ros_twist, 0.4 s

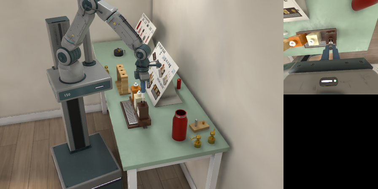R 430 305 233, 0 0 -100, 98 -21 0, 11. Base. Camera 1642 -283 1077, -76 36 -55, 44 90 -1

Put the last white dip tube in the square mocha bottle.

twist: {linear: {x: 0.001, y: -0.002, z: -0.108}, angular: {x: 0.00, y: 0.00, z: 0.00}}
gripper: {position: 0.000}
cmd_vel: {linear: {x: 0.000, y: 0.000}, angular: {z: 0.000}}
